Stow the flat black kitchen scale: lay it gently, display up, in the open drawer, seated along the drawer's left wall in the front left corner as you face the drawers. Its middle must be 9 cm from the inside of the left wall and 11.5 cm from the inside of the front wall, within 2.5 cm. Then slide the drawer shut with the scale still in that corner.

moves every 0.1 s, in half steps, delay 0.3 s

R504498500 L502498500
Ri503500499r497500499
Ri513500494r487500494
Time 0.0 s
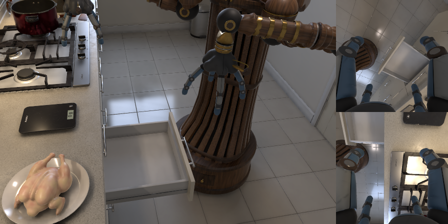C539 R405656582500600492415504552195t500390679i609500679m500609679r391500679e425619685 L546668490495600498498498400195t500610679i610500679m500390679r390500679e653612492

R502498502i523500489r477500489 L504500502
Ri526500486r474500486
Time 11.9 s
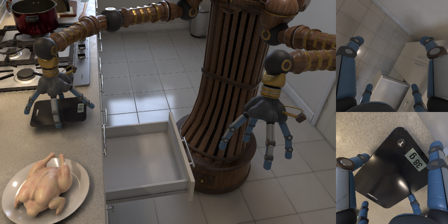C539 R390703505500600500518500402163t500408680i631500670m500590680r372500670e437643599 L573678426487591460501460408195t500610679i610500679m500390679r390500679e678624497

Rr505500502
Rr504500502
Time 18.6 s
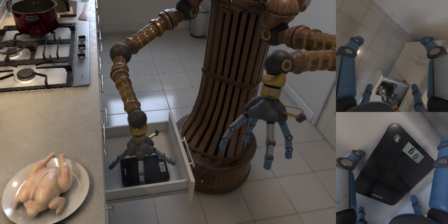C539 R476779493508599490502490400192t500394679i646500658m500606679r354500657e445686599 L573678426486591460501460408195t500610679i610500679m500390679r390500679e678624497

R492490503491516491500t500498500e490510525
hold
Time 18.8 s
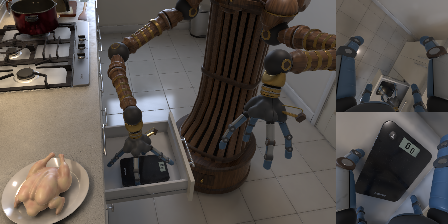C539 R474777493512598484491485402195t500393679i646500658m500607679r354500657e442689604 L573678426486591460501460408195t500610679i610500679m500390679r390500679e678624497

hold
hold
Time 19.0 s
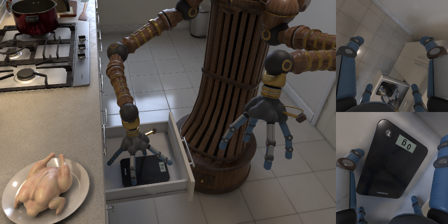C539 R472776493515596478482481404195t500391679i646500658m500609679r354500657e439690609 L573678426486591460501460408195t500610679i610500679m500390679r390500679e678624497

hold
hold
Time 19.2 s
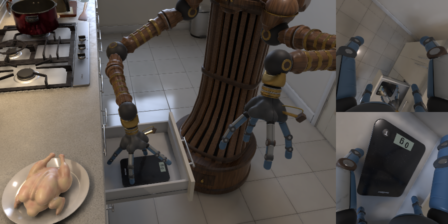C539 R472775493516596476478480405195t500390679i646500658m500610679r354500657e439691611 L573678426486591460501460408195t500610679i610500679m500390679r390500679e678624497

R498498502
hold
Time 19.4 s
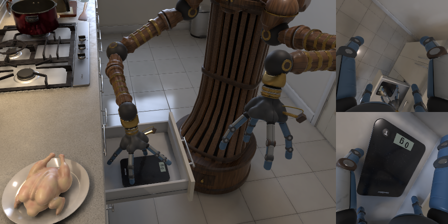C539 R472775493516596476479480404195t500390679i646500658m500610679r354500657e439691611 L573678426486591460501460408195t500610679i610500679m500390679r390500679e678624497

R498498502
hold
hold
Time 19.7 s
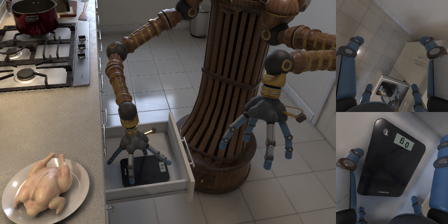C539 R472775493516596476479480404195t500390679i646500658m500610679r354500657e439691611 L573678426486591460501460408195t500610679i610500679m500390679r390500679e678624497

hold
Ri494500505r506500505
Ri482500513r518500513
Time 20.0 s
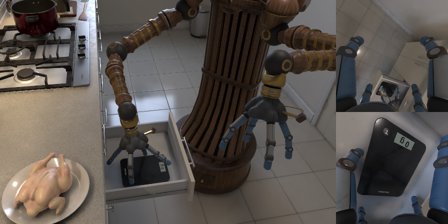C539 R472775493516596476479480404195t500390679i646500658m500610679r354500657e439691611 L573678426487591460501460408195t500610679i610500679m500390679r390500679e678624497

Ri472500518r529500518
Ri471500515r529500515
Rr519500509
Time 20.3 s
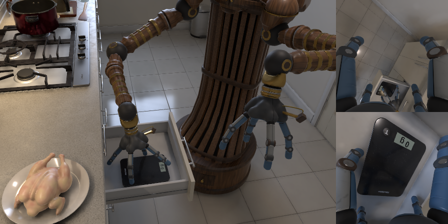C539 R472775493516596476479480404195t500390679i642500661m500610679r358500660e439691611 L573678426487591460501460408195t500610679i610500679m500390679r390500679e678624497

hold
hold
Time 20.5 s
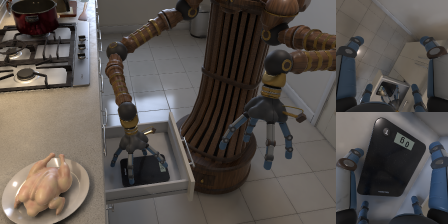C539 R472775493516596476479480404195t500390679i624500673m500610679r377500673e439691611 L573678426487591460501460408195t500610679i610500679m500390679r390500679e678624497

hold
R510494501489500493500
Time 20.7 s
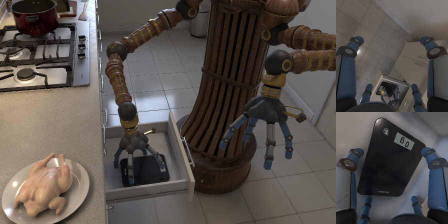C539 R472775493516596476479480404195t500390679i611500678m500610679r388500678e439691611 L573678426487591460501460408195t500610679i610500679m500390679r390500679e678624497

R522488498479500488500
R524486498477500486500
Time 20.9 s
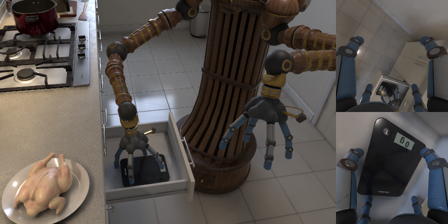C539 R472775493516596476479480404195t500390679i610500679m500610679r390500679e439691611 L573678426487591460501460408195t500610679i610500679m500390679r390500679e678624497

R524486496477500486500
R525490494483500489500r503500501
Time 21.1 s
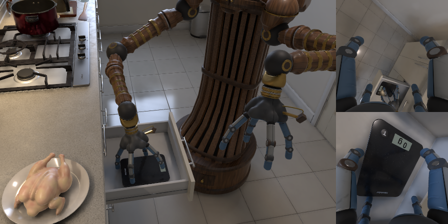C539 R473775492519594471478475406195t500390679i610500679m500610679r390500679e439692613 L573678426486591460501460408195t500610679i610500679m500390679r390500679e678624497

R525492490491498493500t500502501r505500502e506512502
R523496488494498496500r506500502
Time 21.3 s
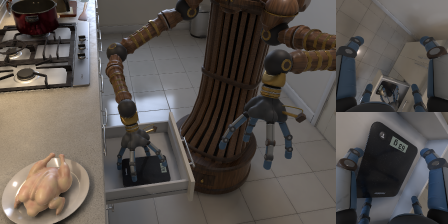C539 R476773491524590463477469408195t500389678i610500679m500610679r387500678e438696618 L573678426486591460501460408195t500610679i610500679m500390679r390500679e678624497

R523496488494498496500t500503501r508500503
R521496490494496496500r508500503
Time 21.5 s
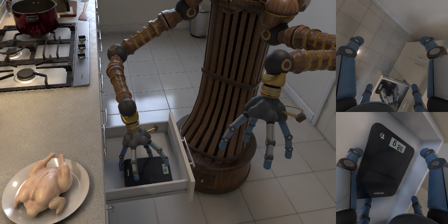C539 R478772490527587459476465410195t500389678i610500679m500610679r386500677e438700621 L573678426487591460501460408195t500610679i610500679m500390679r390500679e678624497

R521496490494496496500r509500503
R523496488494498496500t500503501r509500503
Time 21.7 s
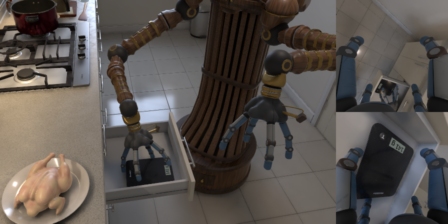C539 R481772489528586458476463410195t500389678i610500679m500610679r386500677e438700620 L574678426487591460501460408195t500610679i610500679m500390679r390500679e678624497

R523496488494498496500r509500503
R515496493t500503501r509499503
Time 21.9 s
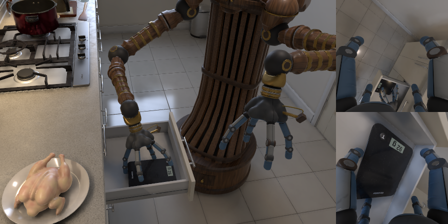C539 R483771487530585456477462410195t500389679i610500679m500610679r387500677e439701620 L573678426487591460501460408195t500610679i610500679m500390679r390500679e678624497

hold
Rt500503501r508499503
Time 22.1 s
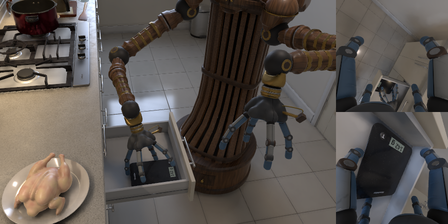C539 R486771486532584455477461411195t500390679i610500679m500610679r389501678e440702619 L573678426487591460501460408195t500610679i610500679m500390679r390500679e678624497

Rr507499503
hold
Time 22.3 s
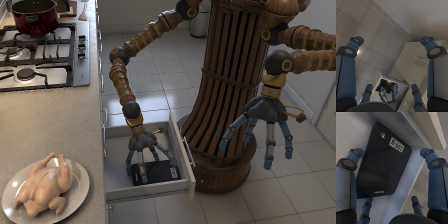C539 R487771485532583455478460411195t500390679i610500679m500610679r390501678e441703619 L573678426487591460501460408195t500610679i610500679m500390679r390500679e678624497

Rr505499502
R498488506r504499502
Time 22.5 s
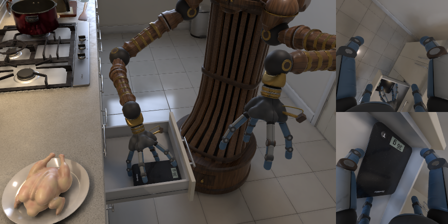C539 R487771485533583455477460411195t500391679i610500679m500610679r392500679e441703619 L573678426487591460501460408195t500610679i610500679m500390679r390500679e678624497

R493468511t500501500e488484505
R496448520500500502500r503499501e481472508
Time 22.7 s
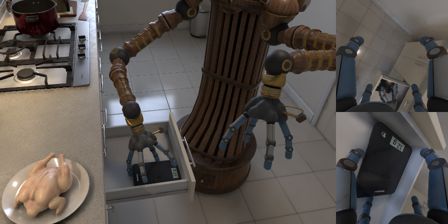C539 R487771485533583455477460411195t500391679i610500679m500610679r392500680e441703619 L573678426487591460501460408195t500610679i610500679m500390679r390500679e678624497

R510434529500498506500t500498499r498500499e477466510
R521422538499496510500r495501498e475460510
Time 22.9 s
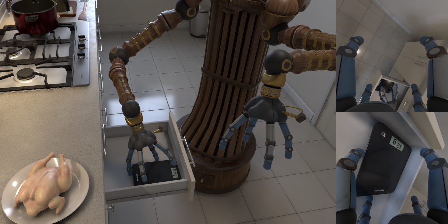C539 R486769486533583454477460411195t500392679i610500679m500610679r394500680e440702619 L573678426487591460501460408195t500610679i610500679m500390679r390500679e678624497

R530416545501494512500e475454508
R542418548501496514500t500499500e480452500
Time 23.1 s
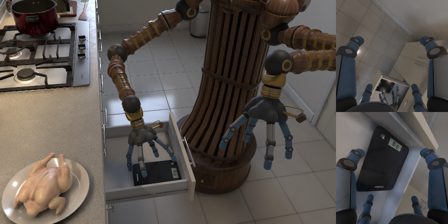C539 R486763488531583454478460411195t500392679i610500679m500610679r396499681e438699621 L573678426487591460501460408195t500610679i610500679m500390679r390500679e678624497

R556426547501496516500e485454493
R570440546501494516500e494460479
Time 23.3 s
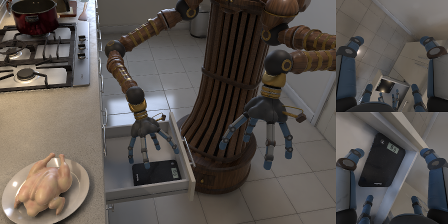C539 R489754492528584454481458411195t500391679i610500679m500610679r393500680e435695623 L573678426486591460501460408195t500610679i610500679m500390679r390500679e678625497

R585460545501494518500e503468464
R595480542501494518500e514478451
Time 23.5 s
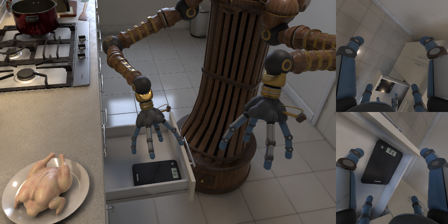C539 R494745498524586455485457411195t500390679i610500679m500610679r391500679e432689624 L573678426486591460501460408195t500610679i610500679m500390679r390500679e678624497

R599494538501494516500e523488442
R601502536501494514500e532490432
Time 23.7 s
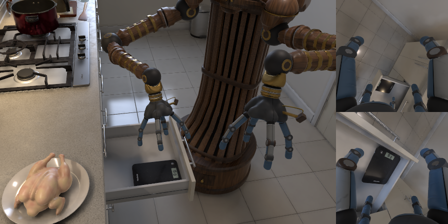C539 R502739503519587455490456411195t500390679i610500679m500610679r391500679e431685622 L573678426487591460501460408195t500610679i610500679m500390679r390500679e678624497

R602504534501494514500
R602502534501496516500
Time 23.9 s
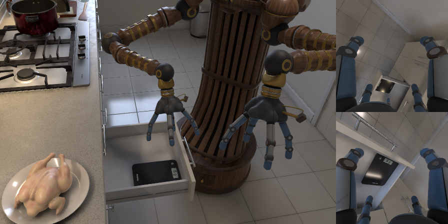C539 R513738507514588455494455411195t500390679i610500679m500610679r391500679e432682617 L573678426487591460501460408195t500610679i610500679m500390679r390500679e678625496

R601504536501496516500
R601504536499494516500e563494415
